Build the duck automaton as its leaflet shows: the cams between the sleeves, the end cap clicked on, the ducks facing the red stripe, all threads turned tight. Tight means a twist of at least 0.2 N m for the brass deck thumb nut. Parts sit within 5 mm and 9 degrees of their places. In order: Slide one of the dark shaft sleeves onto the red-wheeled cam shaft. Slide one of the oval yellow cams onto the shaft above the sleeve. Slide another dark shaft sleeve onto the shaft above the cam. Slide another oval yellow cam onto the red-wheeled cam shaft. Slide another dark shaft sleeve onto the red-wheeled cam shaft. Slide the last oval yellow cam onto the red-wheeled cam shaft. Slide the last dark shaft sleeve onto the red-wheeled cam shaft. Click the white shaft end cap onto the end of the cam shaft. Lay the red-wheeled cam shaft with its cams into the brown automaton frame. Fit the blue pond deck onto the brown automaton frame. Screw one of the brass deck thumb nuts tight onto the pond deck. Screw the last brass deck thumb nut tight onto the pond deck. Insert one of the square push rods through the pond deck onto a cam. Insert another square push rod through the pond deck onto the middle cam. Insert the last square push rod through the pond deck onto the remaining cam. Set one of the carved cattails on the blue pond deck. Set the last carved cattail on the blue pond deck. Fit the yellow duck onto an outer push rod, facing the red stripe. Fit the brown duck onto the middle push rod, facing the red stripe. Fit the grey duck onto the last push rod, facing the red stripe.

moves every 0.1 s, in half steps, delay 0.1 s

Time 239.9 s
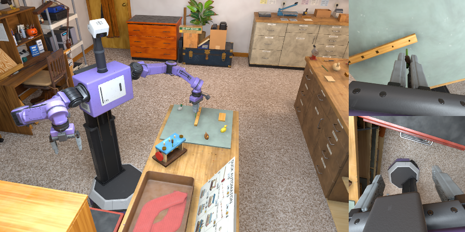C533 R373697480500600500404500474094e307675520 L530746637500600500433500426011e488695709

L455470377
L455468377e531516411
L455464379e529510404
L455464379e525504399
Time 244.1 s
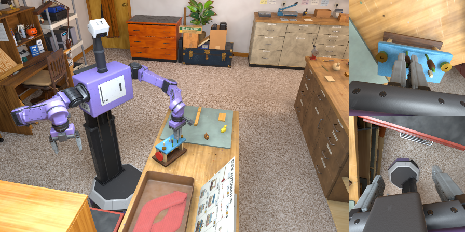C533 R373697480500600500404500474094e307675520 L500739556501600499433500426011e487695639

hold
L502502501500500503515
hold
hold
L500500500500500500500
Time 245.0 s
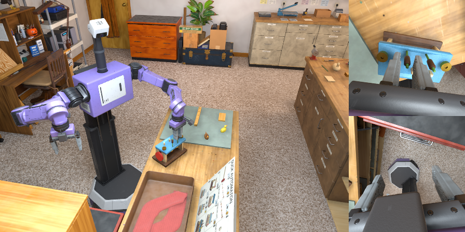C533 R373697480500600500404500474094e307675520 L500737556500600499433499426026e487694639

L500440500e500470493
L500446500e499476492
L499462502
L500478500
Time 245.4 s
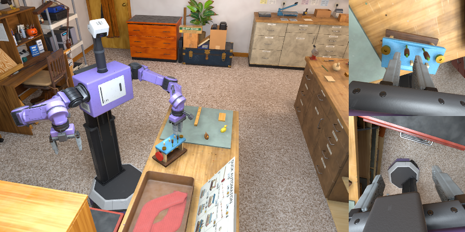C533 R373697480500600500404500474094e307675520 L500727556500600499433499426026e487689638

hold
L500498500
hold
hold
B503500495
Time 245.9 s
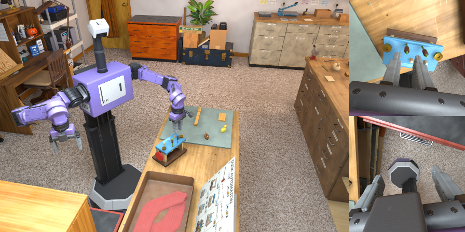C533 R373697480500600500404500474094e307675520 L500725556500600499433499426026e487689637

B510500482
R498500499 B520499464
L499502492 B529499451
B534499447
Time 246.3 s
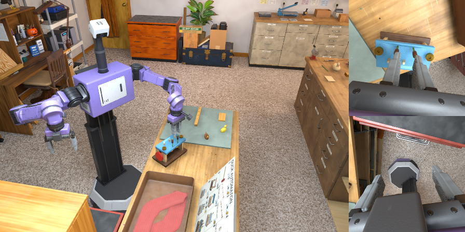C533 R363696478500600500402500482094e299675523 L496725542500600498427499432026e491689620

B534499448
R502500501 B530499451
B522500464
B512500482
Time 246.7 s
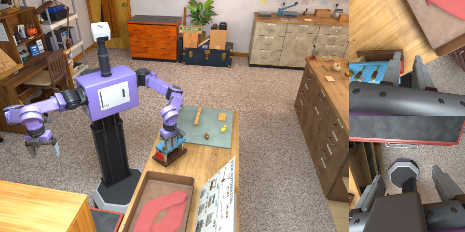C533 R347698470500600500400500498094e292675526 L488726512500600499417499445026e495688593

R501496506 L500496507
L504498508
hold
hold
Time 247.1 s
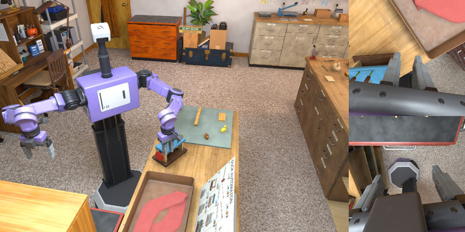C533 R346697470500600500400500499094e292675525 L488725511500600499416499445026e496688593

hold
hold
hold
hold
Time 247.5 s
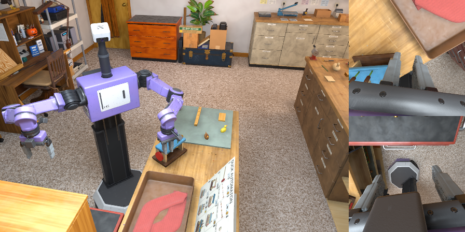C533 R345697470500600500400500500094e292675526 L487726510500600499416499446026e496689592

hold
hold
hold
L512504517500496500522
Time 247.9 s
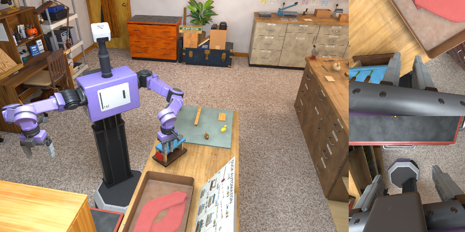C533 R345697470500600500400500500094e292675526 L487725510500600499416499446026e496689592

L530510537500490500500
L552516561500482500500
L567522577500476500500e558520576
L578524590500470500500e562518588
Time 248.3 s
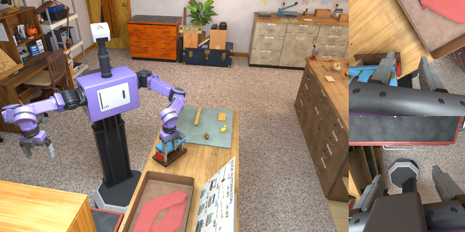C533 R345697470500600500400500500094e292675526 L493727516500600499419499441048e503690600

L582526598502466501500e557522597
L583526599502460501500
L582528601502458501500
L582526598502454501500
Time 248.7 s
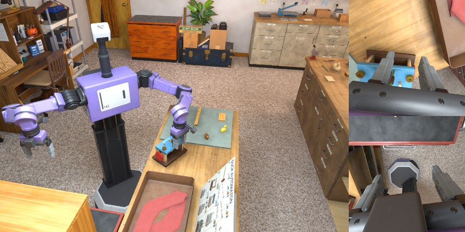C533 R345697470500600500400500500094e292675526 L506731532500600499433499425048e513693617

L579526596502454501500e529506596
L577524592502454501500
L574524588501454498500
L572522584501454498500
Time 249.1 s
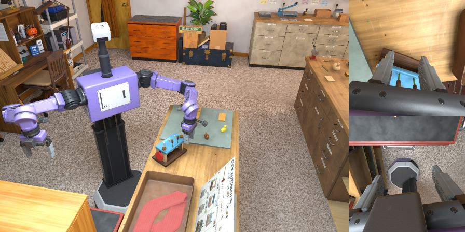C533 R345697470500600500400500500094e292675526 L520736548500600499455499410048e517693634

L570522584500454500500e507498578
L568522583502454501500e502500574
L568522583502456501500e500496570
L569522581502456501500e497494568
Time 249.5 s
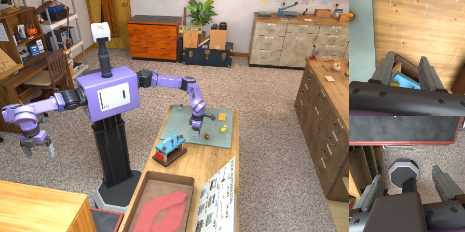C533 R345697470500600500400500500094e292675526 L532740562500600499481499402048e518693647

L571522582500454500500e496492562
L571522582500454500500e492494564
L570522584500454500500e492492558
L571522585500454500500e491492553
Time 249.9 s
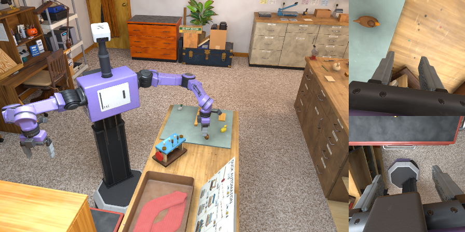C533 R345697470500600500400500500094e292675526 L544744576500600499508499400048e517692657

L573524589501454498500
L577524592501454498500
L578526593500454500500
L581526595500456500500
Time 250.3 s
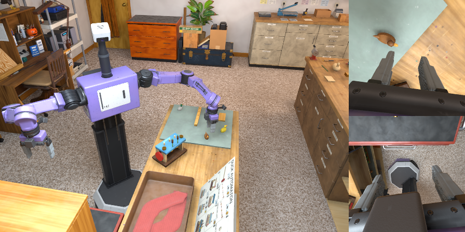C533 R345697470500600500400500500094e292675526 L556748591500600500535500406048e515690665

L582526598500458500500
L583526599500460500500
L582526598500464500500
L575526590500470500500
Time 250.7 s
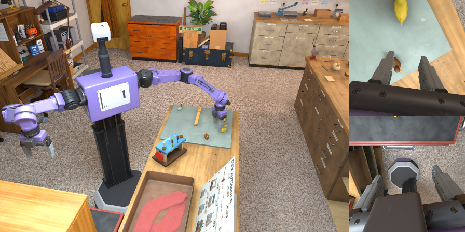C533 R345697470500600500400500500094e292675526 L570752607500600499557500418048e514689670

L564524578501476498500
L544530555501484498500
L528534533501490498500
L514526515
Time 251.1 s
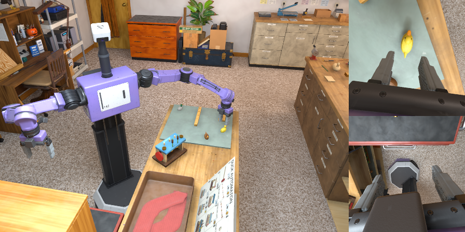C533 R345697470500600500400500500094e292675526 L581757620500600499567500426048e514689669

L505514506
hold
L498500499
hold
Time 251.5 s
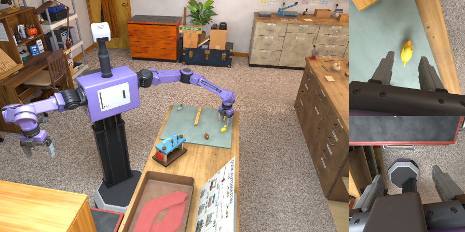C533 R345697470500600500400500500094e292675526 L582760621500600500568500427048e514690669

hold
hold
L500520497e502510494
L500540497e502518491
L498558499
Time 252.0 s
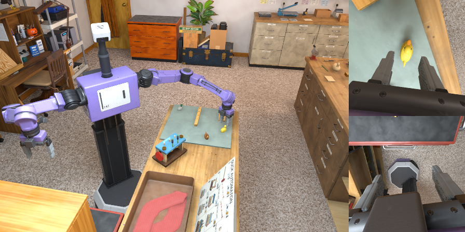C533 R345697470500600500400500500094e292675526 L582762621500600500568500427048e514691668

L500562500
L500556500
L500544500
L499526502
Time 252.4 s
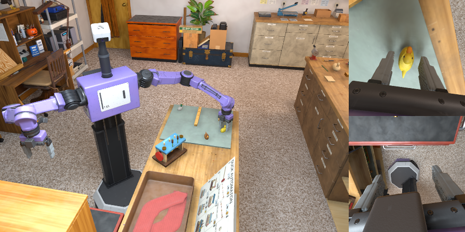C533 R345697470500600500400500500094e292675526 L582772620500600500568500427048e515694666

hold
hold
L500500500500500500460
L500500500500500500460
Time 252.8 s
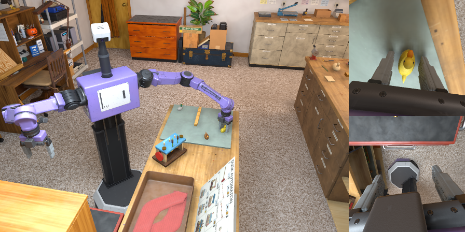C533 R345697470500600500400500500094e292675526 L582773621500600500568500427036e515694666

L500500500500500500464
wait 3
L496480499500498500500
L487462498500496500500
L460448497500490500500
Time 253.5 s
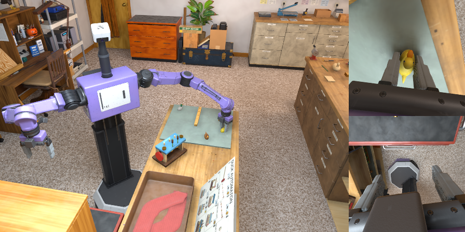C533 R345697470500600500400500500094e292675526 L581772621500600500569500427028e514693667

L428446496500482500500
L398446497500474500500
L379446495500466503500
L372446492500460503500
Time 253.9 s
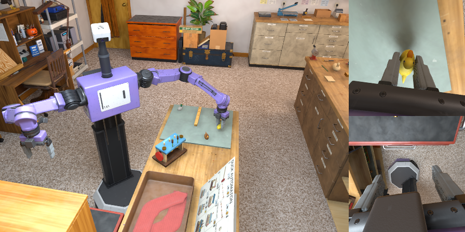C533 R345697470500600500400500500094e292675526 L569763620502600500576499435028e510686679

L370446491500456503500
L374450486500454503500e464462548
L378454479500452503500e471462536
L384458471500452503500e481472523
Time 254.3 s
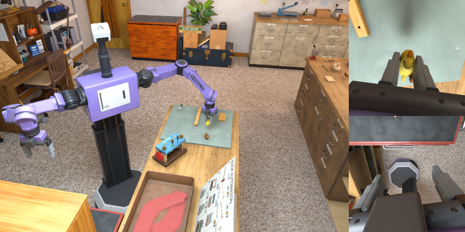C533 R345697470500600500400500500094e292675526 L548754618501600500590499456028e504679689

L389462462500452503500
L395468454500452503500
L399472445499452502500
L402476440499452502500
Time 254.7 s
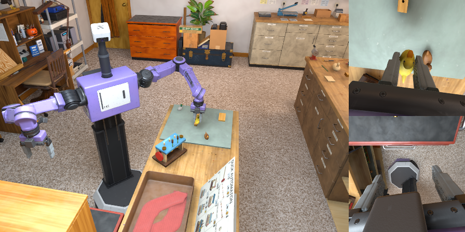C533 R345697470500600500400500500094e292675526 L530748612501600500599499483028e503678690

L405476437499452502500
L408478437502452501500
L407478434502450501500
L410480431500450500500
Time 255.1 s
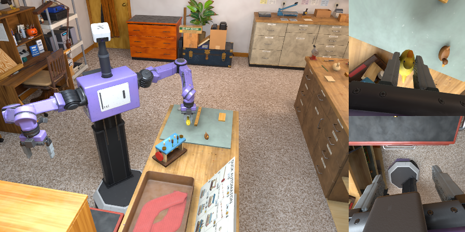C533 R345697470500600500400500500094e292675526 L514744602500600501599500511028e508682683

L413480423500450500500
L417480414499452502500
L421482404499452502500e540554383
L427482394499452502500e533552368
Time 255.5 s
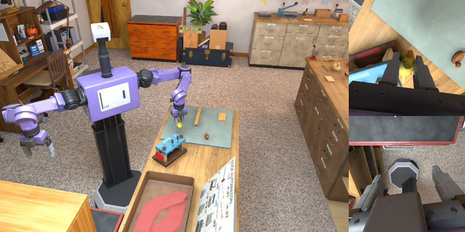C533 R345697470500600500400500500094e292675526 L499740588500600501592500539028e515690668

L433484386500452500500e524544356
L439486380500456500500e514528351
L443488383498460499500e502516357
L450488396498468499500
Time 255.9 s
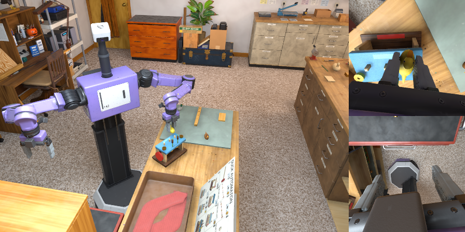C533 R345697470500600500400500500094e292675526 L488738569500600501579500562028e518696643

L458490412497474500500
L470494433497482500500
L478502449499486502500
L487514468
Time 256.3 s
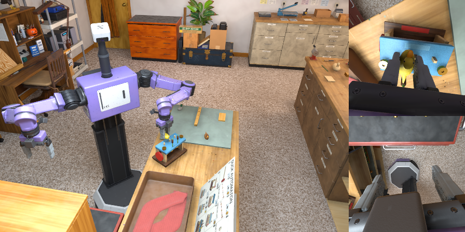C533 R345697470500600500400500500094e292675526 L480736555500600501569500572028e516695628

L493522482e494518485
L498520493498498499500
hold
hold
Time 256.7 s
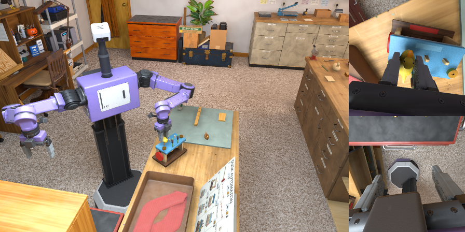C533 R345697470500600500400500500094e292675526 L479739551499600501567500574028e515697626

hold
hold
L500512500502500501500
L502522501
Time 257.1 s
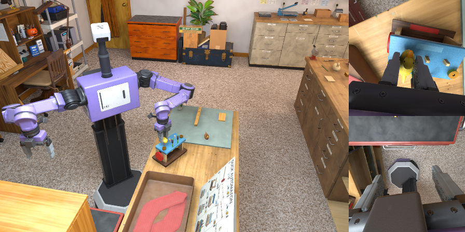C533 R345697470500600500400500500094e292675526 L479740551500600500567500574028e515698626

L502528501
L502524501
L500516500
hold
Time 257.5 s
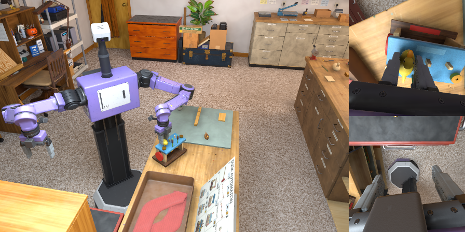C533 R345697470500600500400500500094e292675526 L479744551499600501567500574028e515699626

hold
L500500500
hold
hold
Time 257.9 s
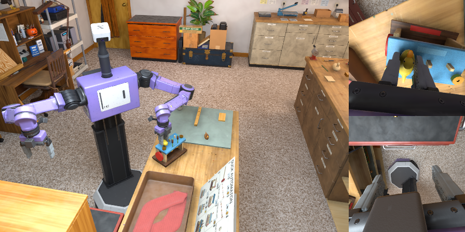C533 R345697470500600500400500500094e292675526 L479744551499600501567500574028e515700626

L500504500
L500508500
hold
hold
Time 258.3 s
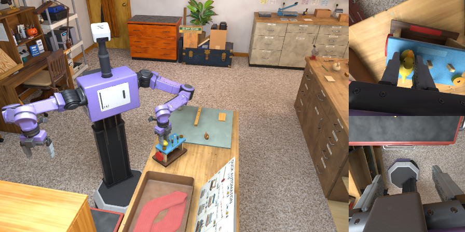C533 R345697470500600500400500500094e292675526 L479745551499600501567500574028e514700627

hold
L500502500500500500510
L500502500500500500507
L500498500
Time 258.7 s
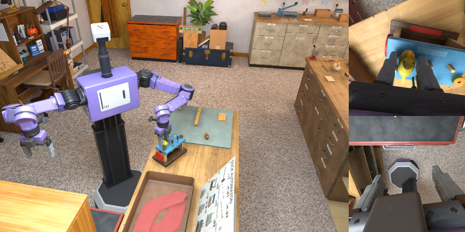C533 R345697470500600500400500500094e292675526 L479745551499600501567500574036e514700627

L500478500e501494498
L502456501e504482498
L514436511500504500500e508470509
L531432523500506500500e514464528
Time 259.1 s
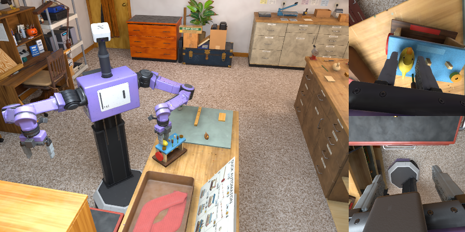C533 R345697470500600500400500500094e292675526 L480740552499600501567500574035e515698626

L559456541500512500500e516478556
L583490559500518500513e513498580
L599516568500524500500
L602528573500530500500
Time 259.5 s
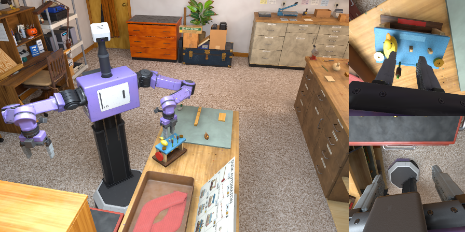C533 R345697470500600500400500500094e292675526 L491735560499600500574500567048e517696638

L604528572500532500500
L602530573501534498500e494500595
L602528573501536498500e490498587
L602530573501536498500e487496585
